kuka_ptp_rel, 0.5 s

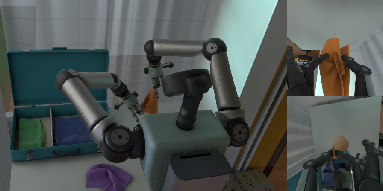R joints 138 -1 -131 84 -72 40 -19, 582 -85 411, 13 -26 -96, -99 -2 -13, 0, tips 0 -12 142, 23 77 145, 0 6 142, -23 89 140. L joints 107 30 -122 99 -25 18 -12, 580 -9 243, 9 -62 -78, 100 4 8, 31, tips 0 26 145, 23 -102 129, 0 -24 147, -23 -102 129. Torso joints 785. Base. Camera -670 447 1320, 76 -28 -59, -26 -96 13

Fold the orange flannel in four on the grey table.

L: PTP_REL {A1 0.29, A2 4.09, A3 -0.96, A4 1.16, A5 0.17, A6 1.37, A7 -2.83}
L: GRIP(35.2)
L: SET_thumb({thumb_x 0.0, thumb_y 1.3, thumb_z 0.0})
L: SET_middle({middle_x 0.0, middle_y -1.4, middle_z 0.1})
